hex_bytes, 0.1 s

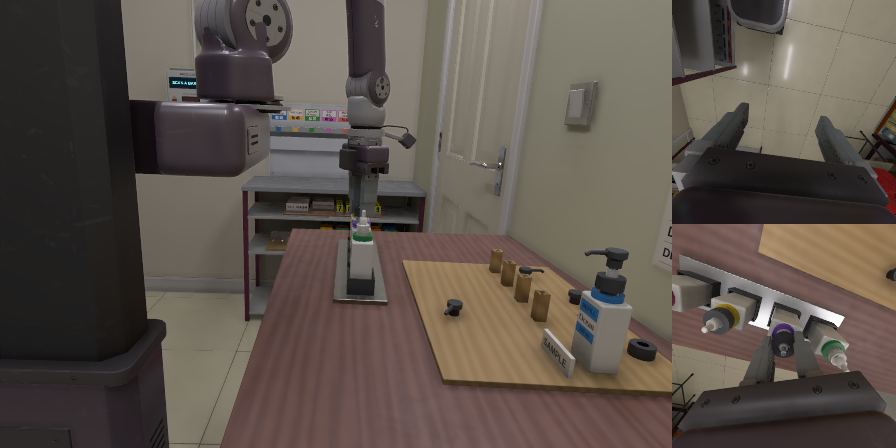R 57 172 785, 0 100 0, 47 0 -88, 29. L -568 38 991, 0 100 0, -100 0 -1, 94. Base. Camera 310, 1 25 97, 100 -4 0

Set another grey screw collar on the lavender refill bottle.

7FF8048107FF7FF855FFF800800800800800800000800800800
